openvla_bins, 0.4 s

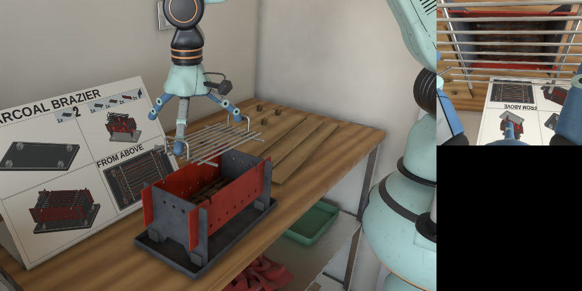R -58 -25 792, 1 90 44, -92 18 -36, 142, tips 0 -109 127, 101 58 123, -95 55 129. Base. Camera 525, 1 -90 -43

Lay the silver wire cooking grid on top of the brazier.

130 153 139 136 131 123 255 128 128 128 128 128 128 128 128 128 128 128 128
